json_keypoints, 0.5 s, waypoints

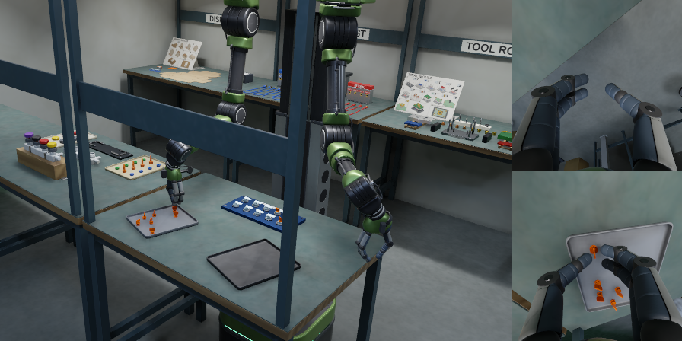R 455 -231 873, 3 11 -99, 31 95 12, 12, tips 0 -15 146, 12 14 147, -12 14 147. L 379 579 912, 0 0 -100, -75 66 0, 24, tips 0 21 145, 12 -20 147, -12 -20 146. Base. Camera 1707 1076 1727, -75 -55 -37, -60 80 4
{"right": {"points": [450.7, -244.6, 992.0, 449.7, -246.3, 870.9, 459.5, -215.8, 874.7], "thumb": [0.0, -15.3, 145.9], "index": [11.5, 13.9, 146.8], "middle": [-11.5, 14.1, 147.3]}, "left": {"points": [379.0, 579.1, 1031.9, 362.7, 593.8, 911.9, 395.7, 564.6, 911.9], "thumb": [0.0, 21.2, 145.3], "index": [11.5, -20.1, 146.9], "middle": [-11.5, -19.7, 146.3]}, "base": [0.0, 0.0, 0.000]}

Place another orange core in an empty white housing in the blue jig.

{"right": {"points": [451.6, -245.8, 973.5, 451.4, -248.5, 852.5, 460.0, -217.7, 856.0], "thumb": [0.0, -14.6, 145.9], "index": [11.5, 13.7, 146.8], "middle": [-11.5, 14.2, 147.3]}, "left": {"points": [378.3, 579.5, 1031.9, 362.2, 594.1, 911.9, 395.1, 565.0, 912.0], "thumb": [0.0, 20.5, 145.2], "index": [11.5, -20.7, 146.9], "middle": [-11.5, -19.4, 146.4]}, "base": [0.1, 0.0, 0.000]}
